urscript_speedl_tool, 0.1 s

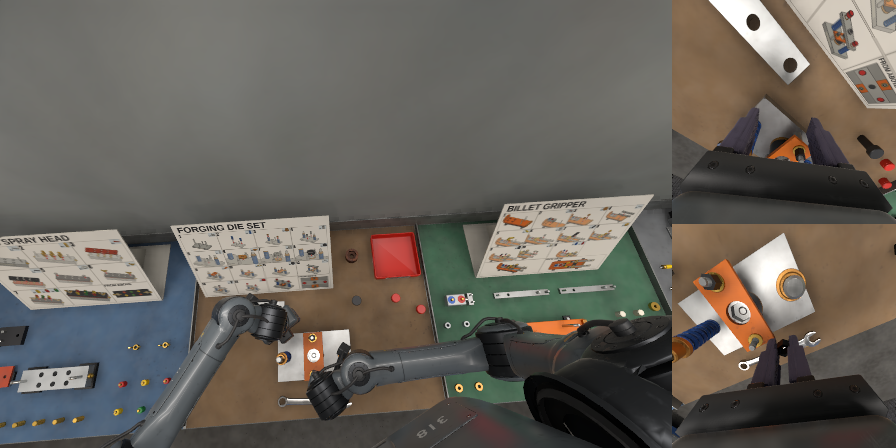R -16 880 -103, 0 100 0, 98 0 -22, 16. L -146 884 35, 0 100 0, 79 0 62, 68. Base. Head -29 69. Camera 995, 0 93 36, 100 0 0

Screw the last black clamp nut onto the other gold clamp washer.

speedl(in_tool([0.016, -0.122, -0.023, 0.01, -0.02, -0.69]), a=5) # right
rq_move(254) # right
speedl(in_tool([0.036, -0.018, 0.023, 0.02, -0.01, -1.44]), a=5) # left
rq_move(71) # left
set_base([0.000, 0.000, 0.00])
set_head([0.00, 0.00])
